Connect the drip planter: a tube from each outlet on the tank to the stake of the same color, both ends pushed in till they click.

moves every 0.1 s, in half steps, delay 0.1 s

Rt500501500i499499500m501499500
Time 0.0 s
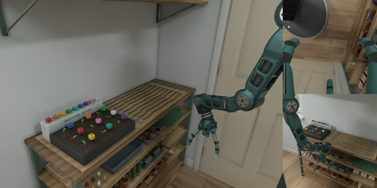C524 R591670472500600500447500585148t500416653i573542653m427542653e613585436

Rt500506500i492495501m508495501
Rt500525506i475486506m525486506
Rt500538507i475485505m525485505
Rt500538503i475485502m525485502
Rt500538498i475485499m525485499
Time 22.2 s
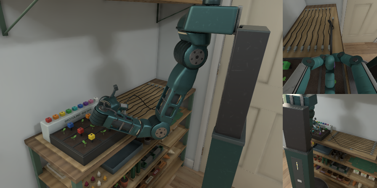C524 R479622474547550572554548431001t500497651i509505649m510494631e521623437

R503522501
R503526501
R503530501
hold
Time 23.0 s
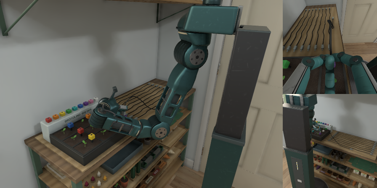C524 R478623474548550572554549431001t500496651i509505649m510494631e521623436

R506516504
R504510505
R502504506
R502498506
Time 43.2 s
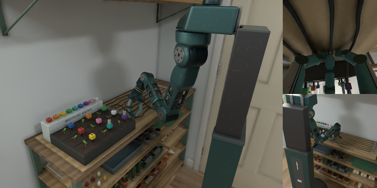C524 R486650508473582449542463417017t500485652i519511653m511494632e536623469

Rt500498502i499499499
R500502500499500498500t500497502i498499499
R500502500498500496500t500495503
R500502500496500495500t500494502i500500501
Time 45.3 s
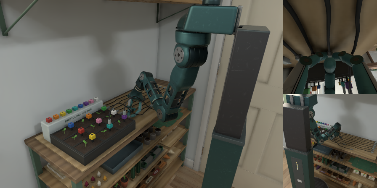C524 R486649509474581448541460418016t500487654i512507650m520489605e535623470

hold
hold
R486480497518498497500
R470454495536498494500
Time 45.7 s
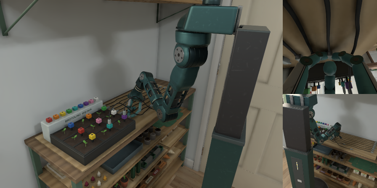C524 R486649509475582449541461417016t500487654i512507650m519489599e535623470

R453432487551498492500
R446422473558500494500
R444420454554500500500
R447424439546498503500
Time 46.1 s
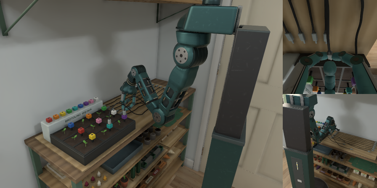C524 R476635505479596484541494409016t500487655i512507650m519489599e530623465

R453434428538498504500
R455444421533496506500
R457452416526496506500
R459458411522494506500
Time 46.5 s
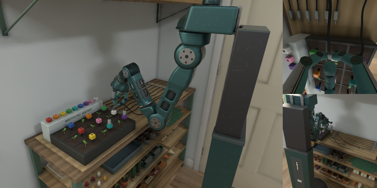C524 R466621490475596511542521412016t500487655i512507650m518489599e524623455

R462464407517494506500
R465472409516494502500
R469480413515496500500
R473486418514496497500
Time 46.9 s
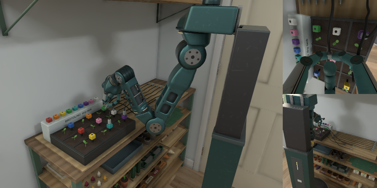C524 R458614471471593523545534417016t500487655i512507650m518489599e519622445

R476492426513496495500
R479496433512498493500
R482500440513500490500
R484504444514500488500
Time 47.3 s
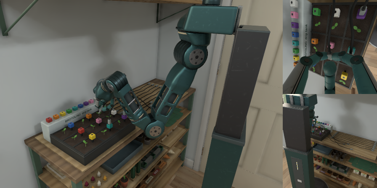C524 R454612457474591531547540421016t500487655i512507650m518489599e515621435

R485506448516500487500
R487506453518500486500
R489508457520500485500
R490510461520502485500
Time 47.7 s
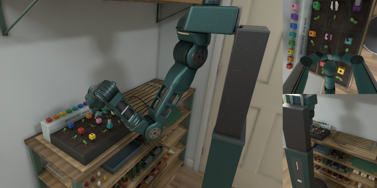C524 R451613445484588544552546428016t500487655i512507650m518489599e512618428

R489512463522502485500
R491512467521500483500
R492514469523500482500
R492514471525500481500
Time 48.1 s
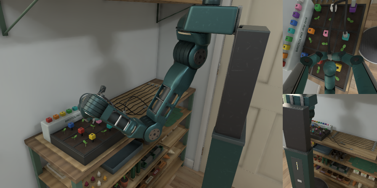C524 R450615439493582556556550434016t500487655i512507650m518489599e510615421

R492514471527500480500
R493516473528500478500
R494518474530500477500
R495516476530498477500
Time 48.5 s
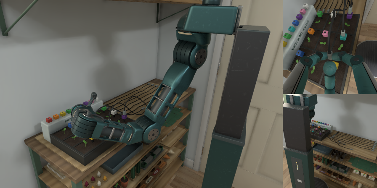C524 R448619432506567574565554446016t500487655i512507650m518489599e508612416

R495514478528498480500
R497514482525500481500
R498508490513500488500
R498502496503500497500
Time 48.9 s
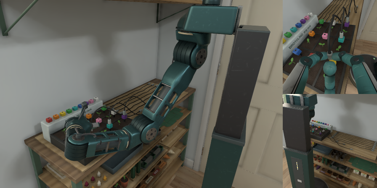C524 R448621428514549586573553457016t500487655i512507650m518489599e505609411

R500500500
hold
R500502500500500500500
R499512498
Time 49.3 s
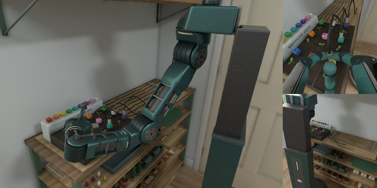C524 R448621428514550586573553457016t500487655i512507650m518489599e505608411

R498524496502500499500
R499524498
R500520500
R500520500
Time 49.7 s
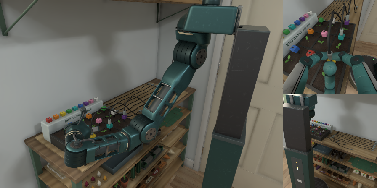C524 R448625428515549586573553458016t500487655i512507650m518489599e505608411

R500522500
hold
hold
R499506503
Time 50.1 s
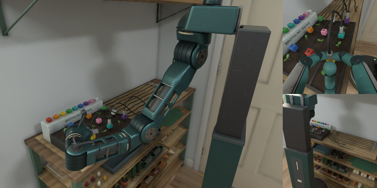C524 R448627428514548587573554458016t500487655i512507650m518489599e504607410

R501500502
R501500502
hold
hold
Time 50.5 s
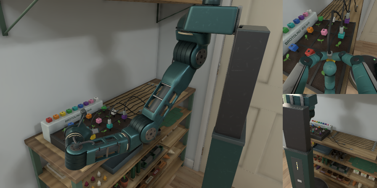C524 R448627428515548586573554458016t500487655i512507650m518489599e505608410

Rt500489499i510506499m497502514
Rt500483500i510506498m496503515
Rt500483500i511506498m496502514
Rt500488498i507504502m497502511
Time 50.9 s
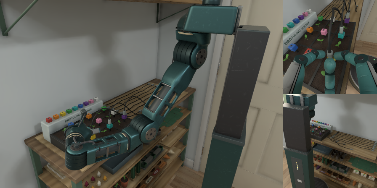C524 R448627428515549586573553458027t500475654i519511648m516491612e505608411

Rt500503497i501500504m498501510
Rt500511495i497498504m498501509
Rt500513495m498501509
Rm497502509
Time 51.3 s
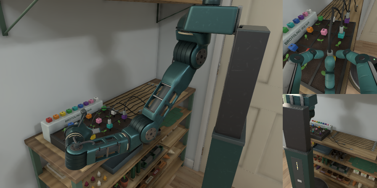C524 R448627428515549586573553457025t500477650i521512652m513492624e505608411

Rt500504498
hold
hold
hold
R500480506495500493500t500499501
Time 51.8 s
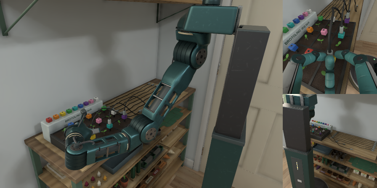C524 R448627428515549586573553457018t500483647i519511652m511494631e505608411

R503464512491500489500t500498501
R504472509494500490500t500498502
R502490506
hold
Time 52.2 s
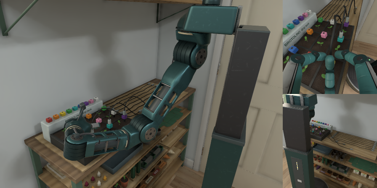C524 R448622429517551584576547455019t500482648i519511652m511494631e504608412

Rt500499501
Rt500510501i491495500
Rt500520497i479488488
Rt500520495i479488487
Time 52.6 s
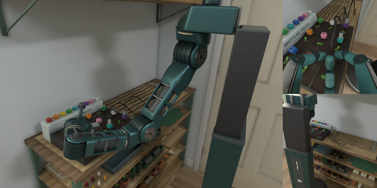C524 R448622429518551584576547455017t500483650i517510653m511494631e504608412

Rt500514495i480488485
Rt500522489i480489485
Rt500526485
R500502500t500528481
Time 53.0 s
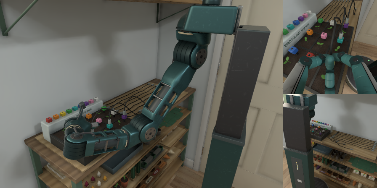C524 R448622429518551584576547456004t500493651i510506650m510494631e504608412

Rt500528478
Rt500526480
Rt500525481i479488485
hold
hold
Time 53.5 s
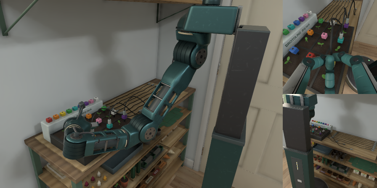C524 R448622429517551584576547456001t500498650i510506649m511494631e504608411

hold
R503506503
R502508504
R502510504
R502514504
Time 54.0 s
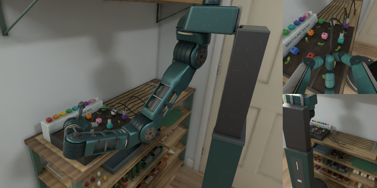C524 R448622429517551584576548456001t500498650i510506650m511494631e504608412

R503520503
R503522503
R503526503
R503530503
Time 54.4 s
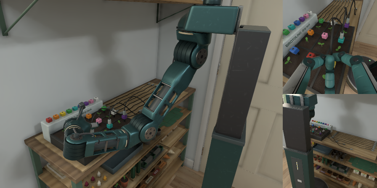C524 R447622429517550585576548456001t500498650i511506650m511494631e504608411

R503534503
R504530505
R507530506
hold
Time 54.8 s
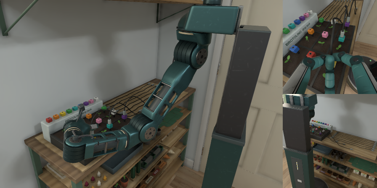C524 R447623429516550585576549457001t500498651i510506650m511494631e504608411

hold
R505520507
R503510507
R503502507
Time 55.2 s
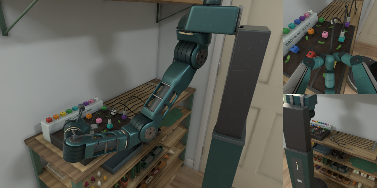C524 R447623429517550585576549457001t500498650i510506650m511494631e504608411

R503496507
R503496507
hold
Rt500523482
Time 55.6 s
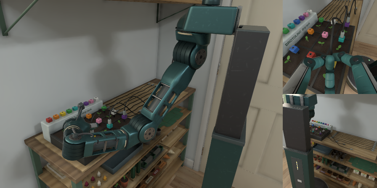C524 R447623429517551584576547456000t500500650i510506650m511494631e504608412

R503498503
Rt500519485i482490488
Rt500476508i510506498
Rt500471508
Ri510506498
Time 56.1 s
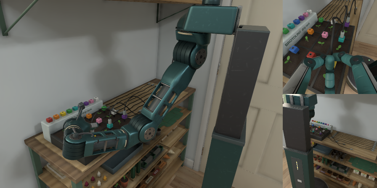C524 R447623430518551584576547455002t500498650i511507649m511494631e504608412

Rt500486501i508504502
Rt500506497i502501504
Rt500512495i499499504
Rt500511496
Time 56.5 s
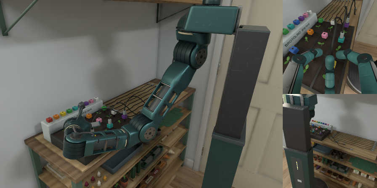C524 R447622430518551584576547455027t500473656i522513650m511494631e504608412

R500500500t500505498i497498501
hold
hold
hold
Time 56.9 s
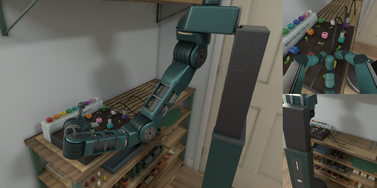C524 R447622430518551584576547455017t500484652i519511652m511494631e504608412

R479482491494500502500
R461462488485500506500
R449450508466502518500
R450452536449504529500
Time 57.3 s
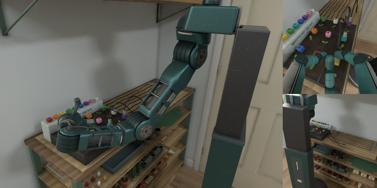C524 R442618428516558580575546452017t500484652i519511652m511494631e500605410

R468462548443498536500
R490474554445492540500
R507484571448490541500
R515486589451490539500
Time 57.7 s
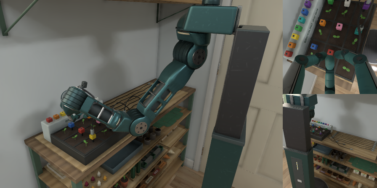C524 R436611438495587549565540435017t500484652i519511652m510494631e497606418

R521492604462494533500
R524498611472498527500
R528504610479500517500
R529508607483502511500
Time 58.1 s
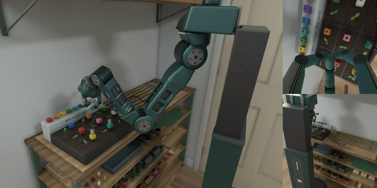C524 R439610459473593524559536427017t500484652i519511652m510494631e504615436

R532514606486504508500
R536518604487506505500
R538522603486508503500
R537526602484510502500
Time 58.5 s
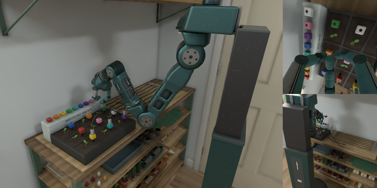C524 R446614482469594514554530422017t500484652i519511652m510494631e510618450

R541530600483508500500
R544536597480508499500
R547544593476508499500
R548548591471508499500
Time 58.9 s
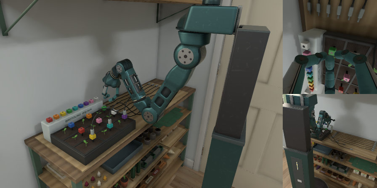C524 R455621503469595502549518415017t500484652i519511652m510494631e516619462

R549558584465506499500
R549568573458504502500
R545580553448502504500
R545582531444500506500
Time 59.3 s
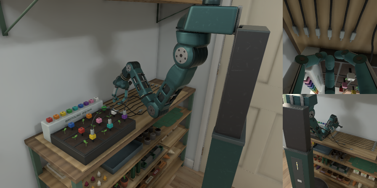C524 R464632517469593480546496412017t500484652i519511652m510494631e523618473

R549560499458500504500
R554530474480500504500
R551512462
R544506465
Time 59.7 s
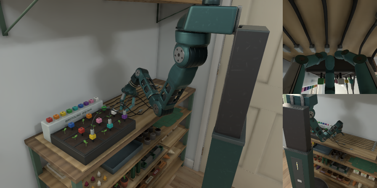C524 R476645517466581453547471417017t500484652i519511652m510494631e530619477

R526504479
R508502493499500498500
hold
hold
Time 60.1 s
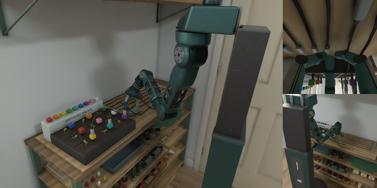C524 R480645513467582453547471416017t500484652i519511652m510494631e534622472

R500500500
hold
R494500500495504493500
R486502503490506487500
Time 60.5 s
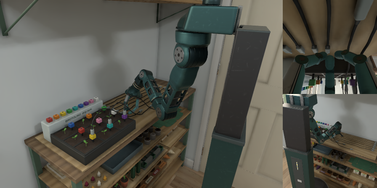C524 R480645513467582453547471417017t500484652i519511652m510494631e534622472

R486510503490504487500
R491516504494502491500
R497520499498502496500
R499518498
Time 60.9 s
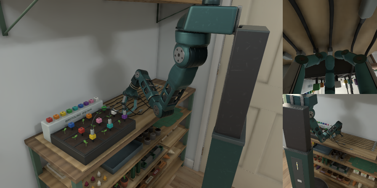C524 R478648514472581449541462417017t500484652i519511652m510494631e531620475

R502512499
R500506500
hold
hold
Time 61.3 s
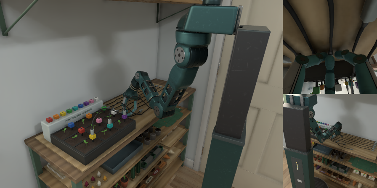C524 R478650514472582450541463417016t500486652i519511652m510494631e531620474

R500502500i498499500m501499498
Ri483490493m508496486
Rt500502501i479488487m509495484
Rt500521492i479488486m507496485
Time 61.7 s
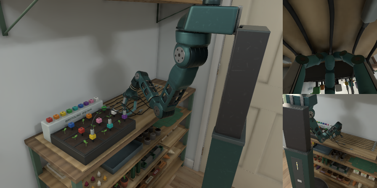C524 R478650514472582450541463417015t500486652i513507651m515491624e531620474

Ri480488485m503498488
Rm501499490
Rt500518491m500500491
Ri477487484m499500491
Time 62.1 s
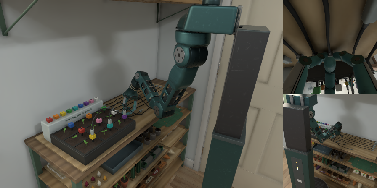C524 R478650514472582450541463417017t500489653i513508650m520489608e531620474

Rt500517491m499501492
hold
hold
hold
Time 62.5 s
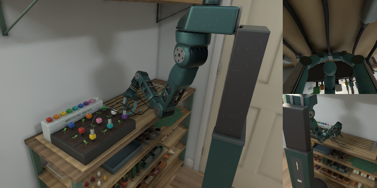C524 R478650514472582450541463417016t500489654i513508650m518489599e531620474

hold
hold
hold
hold
R499498498502500499500
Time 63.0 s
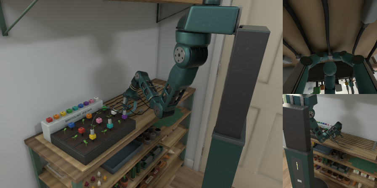C524 R478650514472582450541463417016t500489654i513508650m518489599e531620474

R498482496516500498500
R497462493535502495500
R495442487550504490500
R491428478559508487500
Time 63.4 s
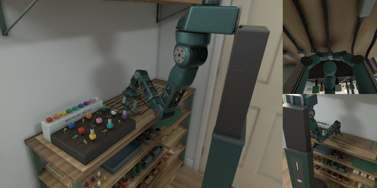C524 R478646514473588460540473412016t500489654i513508650m518489599e531621471

R484422466563510485500
R477424455562514481500
R468434442556518477500
R461446432551522473500
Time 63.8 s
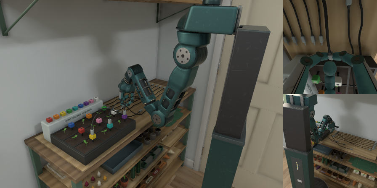C524 R475631508482598505532511406016t500489654i513508650m518489599e527623460

R461462430548522465500
R462478433545522458500
R466490443541520451500
R470496454540518449500
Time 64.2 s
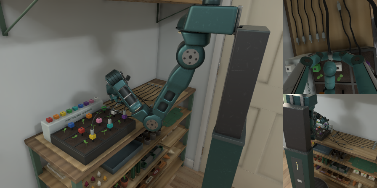C524 R468622495509591541524538411016t500489654i513508650m518489599e515621448

R477500466537514448500
R482504473535510449500
R487504479530506457500
R492504486521504468500
